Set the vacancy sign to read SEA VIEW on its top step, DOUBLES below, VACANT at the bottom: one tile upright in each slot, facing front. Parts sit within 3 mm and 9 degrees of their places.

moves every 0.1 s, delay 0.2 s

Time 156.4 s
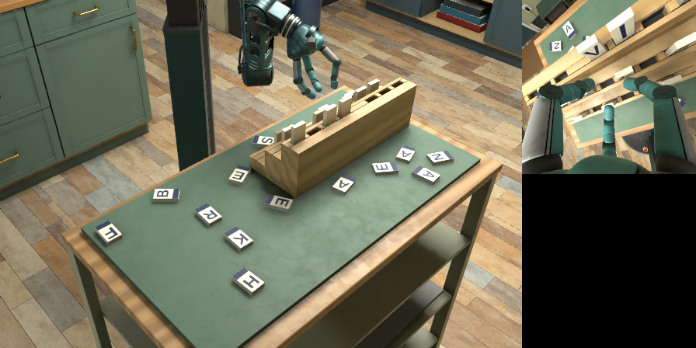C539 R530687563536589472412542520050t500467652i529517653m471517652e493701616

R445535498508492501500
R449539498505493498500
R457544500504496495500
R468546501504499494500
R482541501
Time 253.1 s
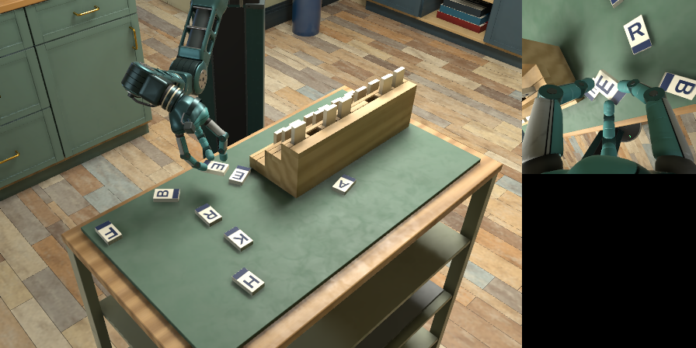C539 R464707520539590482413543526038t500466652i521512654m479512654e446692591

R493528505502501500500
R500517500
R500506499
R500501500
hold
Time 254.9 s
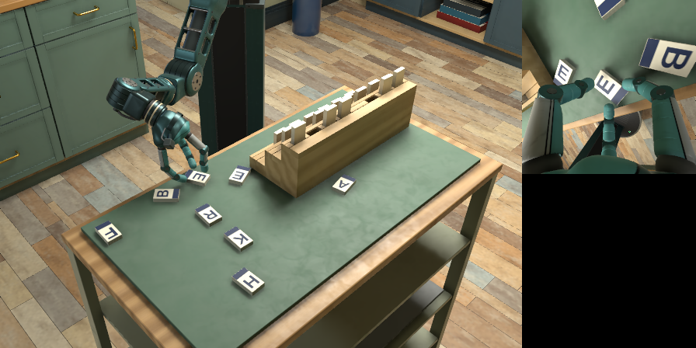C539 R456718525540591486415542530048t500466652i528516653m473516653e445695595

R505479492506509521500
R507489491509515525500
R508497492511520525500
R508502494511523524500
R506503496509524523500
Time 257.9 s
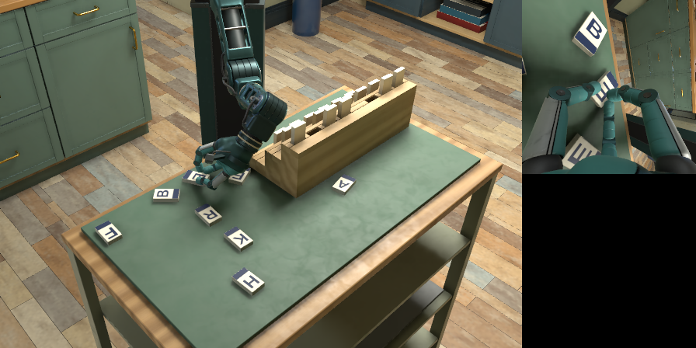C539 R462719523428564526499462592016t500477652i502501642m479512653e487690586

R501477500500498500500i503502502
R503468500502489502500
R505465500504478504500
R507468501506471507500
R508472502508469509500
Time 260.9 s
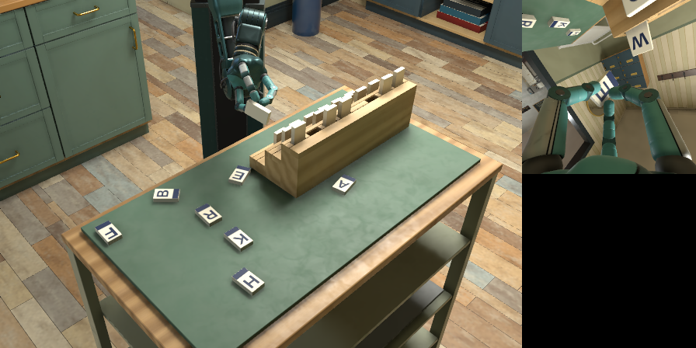C539 R499674530532520407568427508020t500476652i507504646m480512653e483709612

R517498509500477527500
R518499510500477527500
R518501511499476527500
R518503511498476527500
R518504511497477526500
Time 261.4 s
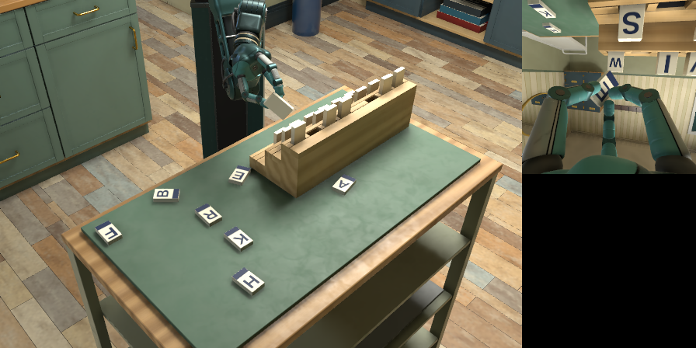C539 R509674536553541425584466541020t500476652i507504646m480512653e485706607

R519505512496477526500
R518507514495477526500
R518510515494477526500
R517514516494477526500
R513522514494479526500
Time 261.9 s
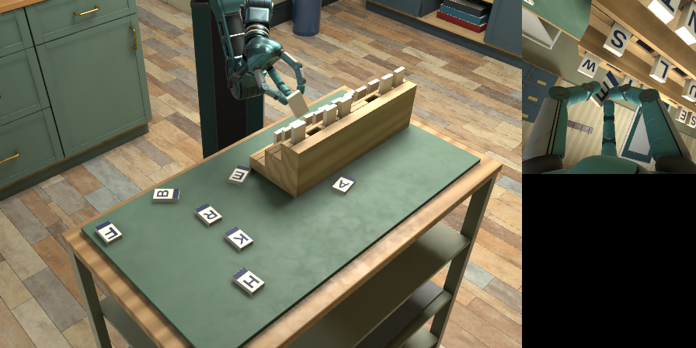C539 R519677543556562444566508574020t500476652i507504646m480512653e489705608

R509528512495482524500
R504531507497489517500
R500527503499495509500
R498517500500499504500
hold
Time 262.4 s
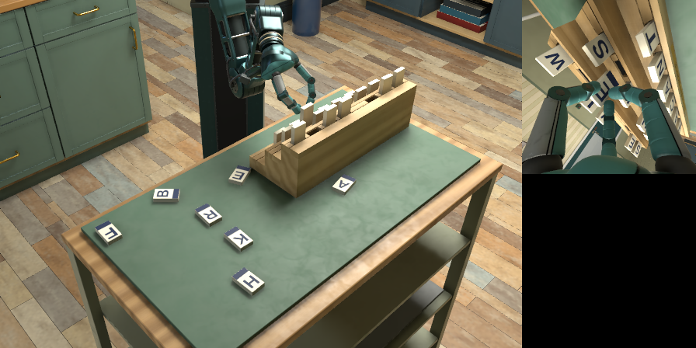C539 R522691548545576453538532587020t500476652i507504646m480512653e487711618

R500501500
hold
hold
R499501501501500499500
R498503502501501498500
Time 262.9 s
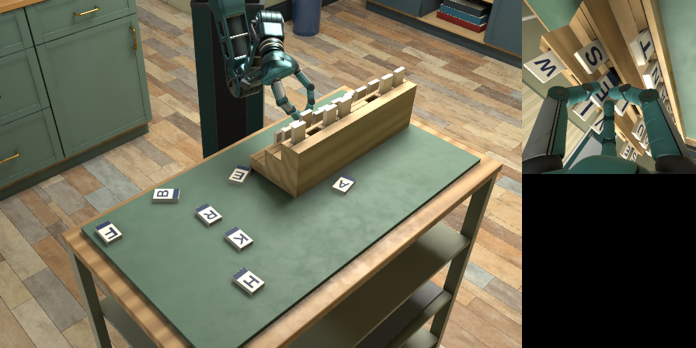C539 R522693548544577453538532587020t500476652i507504646m480512653e486711619

R498505501
R499507501
R500508500
R500509500
R500509500
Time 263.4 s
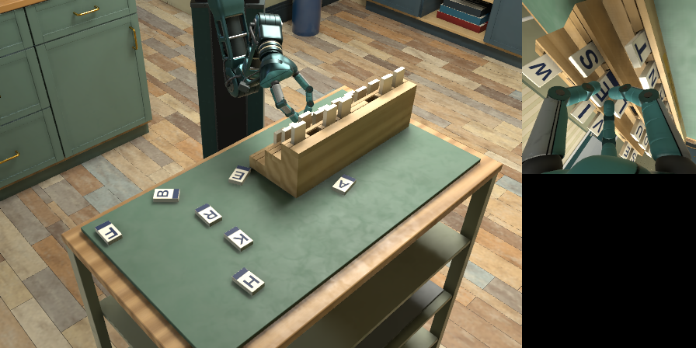C539 R522696549544576453539531587020t500476652i507504646m480512653e485712622

R499507501
R499504501
hold
hold
Rt500510496i502501501m513492493
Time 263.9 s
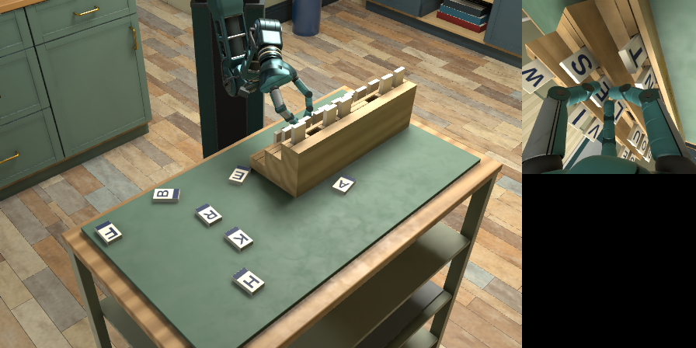C539 R521699549545576453539531587020t500476652i507504646m480512653e483714625

Rt500502498i510506503m505497496
Rt500493500i518511505m495503499
Rt500490500i520511505m491505500
R500500500t500490501m489507501
Rt500495500m493504501
Rt500499500
hold
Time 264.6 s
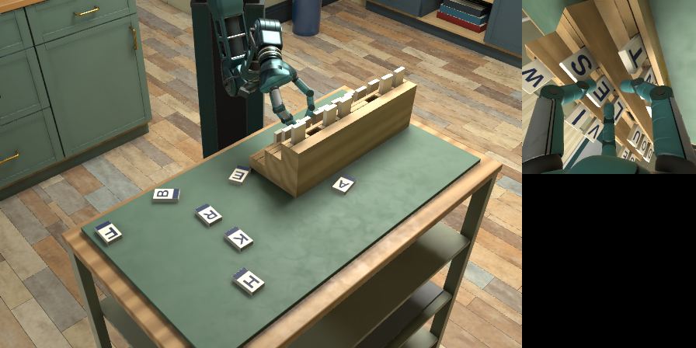C539 R521699549544576453539531587048t500467652i528516652m472516652e483714625

hold
hold
hold
hold
R494493506500501499500t500494500i505503500m495503500
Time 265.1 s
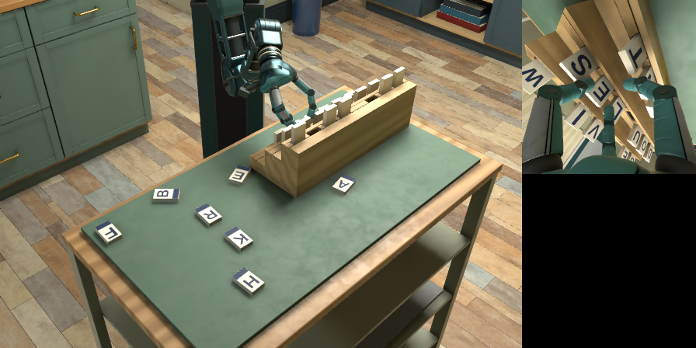C539 R521699549544576453539531587051t500466652i529517652m471517652e483714625

R490485509501502497500t500488500i510506500m490506500
R493476501502506489500t500487500i511507500m489506500
R501472489504510480500
R506470483505512472500
R509471482505513469500
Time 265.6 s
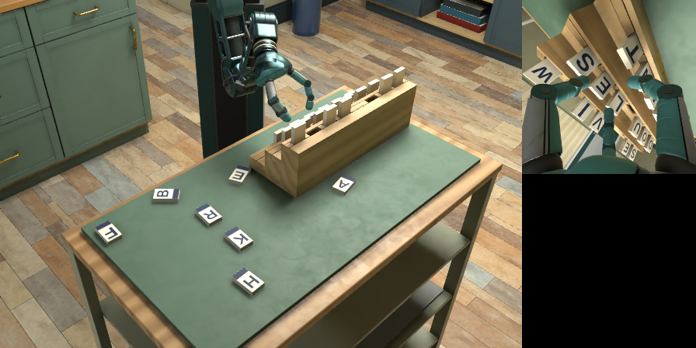C539 R519691550550572452547525585072t500455652i538522652m462522652e484712619

R511471483506513469500
R512472484506513469500
R512474484507513468500
R512477484507512468500
R513478483508511469500
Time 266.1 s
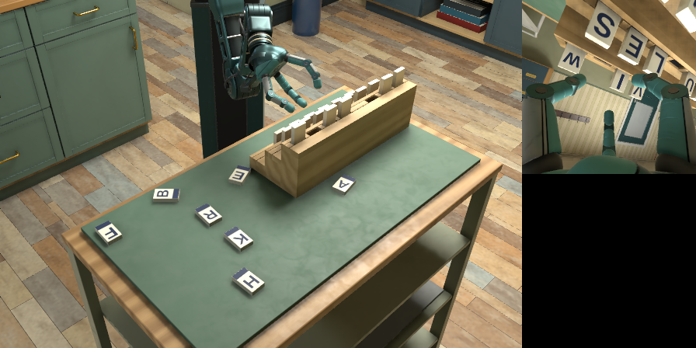C539 R525676541570544444568483572077t500453652i541523652m459523652e486707610

R513480484509511469500
R514483484511511469500
R514485483512512469500
R514488483513511470500
R515490483513511470500
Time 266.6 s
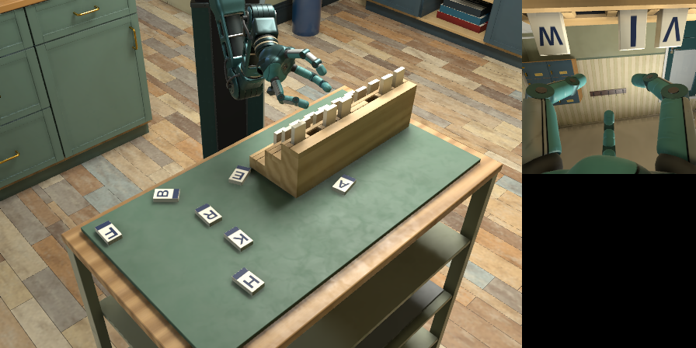C539 R532665532574514434558436551077t500453652i541523652m459523652e489704605

R514493483514512470500
R513494483515512471500
R513497483516512472500
R513500483516512472500
R513502484517513472500
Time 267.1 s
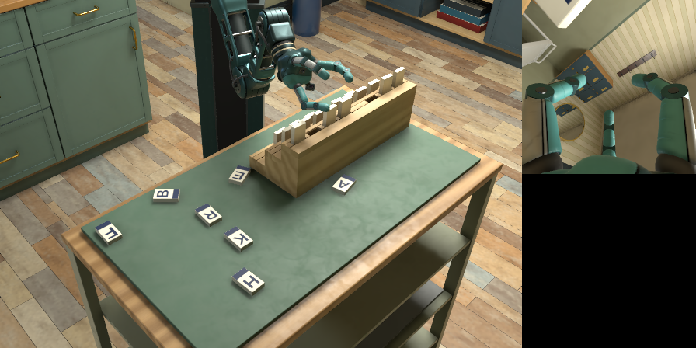C539 R539660523561497421523405521077t500453652i541523652m459523652e493701602

R512504486518513473500
R512506486518513474500
R512508487519514475500
R511510487520514475500
R511511489520514475500
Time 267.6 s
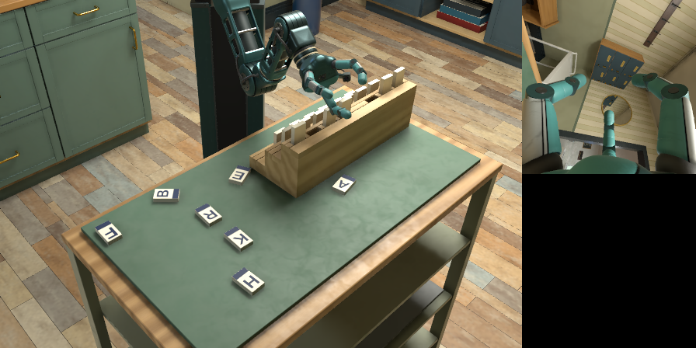C539 R545662514539500408476403490077t500453652i541523652m459523652e499697600

R510513489520515476500
R510514490520516477500
R510515491521516478500
R509515492521517478500
R508516493521517479500
